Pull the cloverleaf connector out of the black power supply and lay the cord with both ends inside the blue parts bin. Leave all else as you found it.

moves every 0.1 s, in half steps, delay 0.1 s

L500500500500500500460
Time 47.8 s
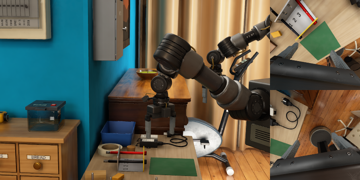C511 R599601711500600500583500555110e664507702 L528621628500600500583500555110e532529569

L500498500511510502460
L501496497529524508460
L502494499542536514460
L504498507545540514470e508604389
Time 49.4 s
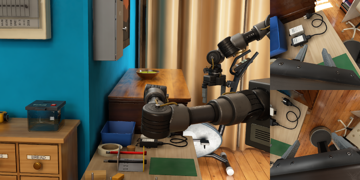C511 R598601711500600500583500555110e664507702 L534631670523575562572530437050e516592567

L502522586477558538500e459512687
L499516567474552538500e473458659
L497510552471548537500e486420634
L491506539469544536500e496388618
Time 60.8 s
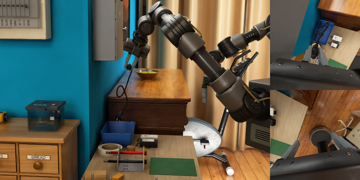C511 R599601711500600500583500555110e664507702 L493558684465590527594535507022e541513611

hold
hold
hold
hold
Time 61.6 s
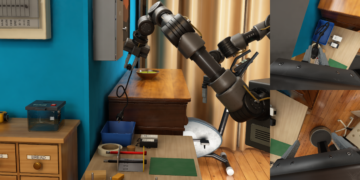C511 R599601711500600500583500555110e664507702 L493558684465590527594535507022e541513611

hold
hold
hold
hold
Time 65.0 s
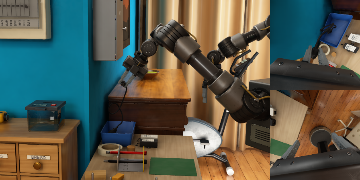C511 R599601711500600500583500555110e664508702 L485582686445582515583555503022e535521617

L480602520488506477500
L481602519490504480500
L485602517490504485500
L488602515493504488500
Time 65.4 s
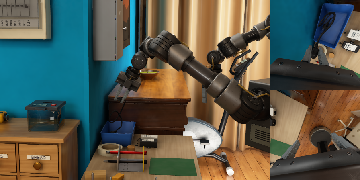C511 R599602711500600500583500555110e664508702 L481603690458590510590543496022e530531626

L491604515495506489500e464574530
L493604516495506489500
L497600514495508489500
L500594514495510489500e479568523
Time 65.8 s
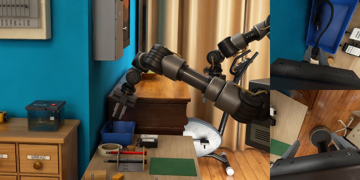C511 R598602711500600500583500555110e664507702 L479623693465593508593535490022e524545632

L502582511497512488500
L501574509496512486500
L501566509495514489500e492552521
L504566510494514487500
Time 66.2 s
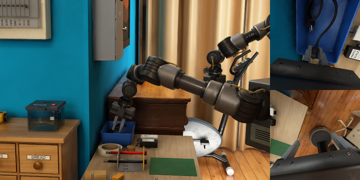C511 R599602711500600500583500555110e664507702 L479639695474596507595527481022e522557636

L504566510494514487500
L503560508495512489500
L502540506496508493500
L501516502
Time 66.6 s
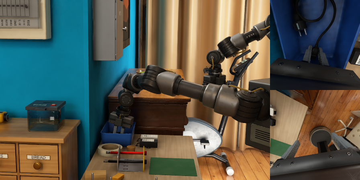C511 R599602711500600500583500555110e664507702 L480650697482598505594518473022e522565642

hold
hold
hold
hold
hold
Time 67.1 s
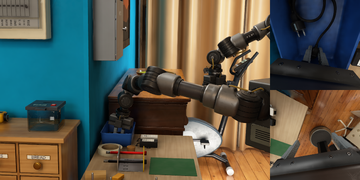C511 R599602711500600500583500555110e664507702 L480651697482598505594518473022e522565642

hold
hold
hold
hold
hold
hold
hold
hold
hold
hold
L500500500
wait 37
L500500500500500500521
hold
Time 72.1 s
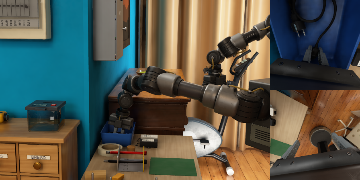C511 R599601711500600500583500555110e664507702 L480651697482598505594518473022e522565642

hold
hold
L502490499
L504460500
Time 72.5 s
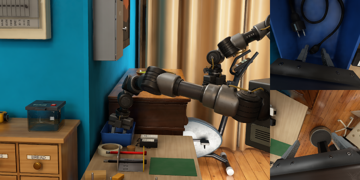C511 R599601711500600500583500555110e664507702 L480651697482598505594518473043e522565642

L513430499
L528414496
L548420493
L574432494
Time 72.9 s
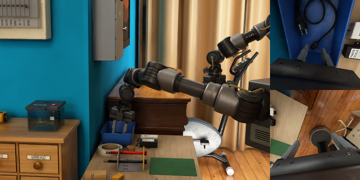C511 R599601711500600500583500555110e664507702 L483638696482598505594519472043e523556638

L597444493e504448465
L609450493e511442472
L599458492e519440481
L562474494e515458490
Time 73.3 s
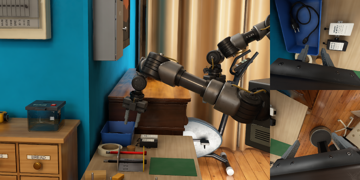C511 R599601711500600500583500555110e664508702 L502627695482598506594519473043e524545632

L524492497
hold
hold
hold
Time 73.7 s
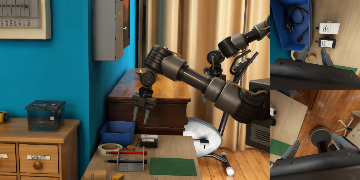C511 R598602711500600500583500555110e664508702 L507625694482598505594519473043e525543632

hold
hold
hold
hold
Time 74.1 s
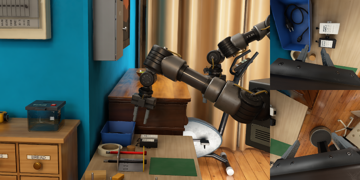C511 R599601711500600500583500555110e664507702 L507624694482598505594518473043e525543632

hold
hold
hold
hold
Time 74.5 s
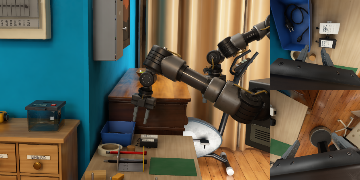C511 R599601711500600500583500555110e664507702 L507625694482598505594518473043e525543632

hold
hold
hold
hold
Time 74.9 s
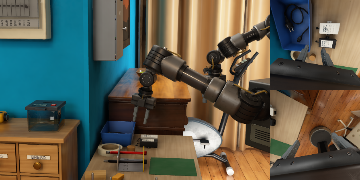C511 R599601711500600500583500555110e664507702 L507625694482598505594518473043e525543632

done
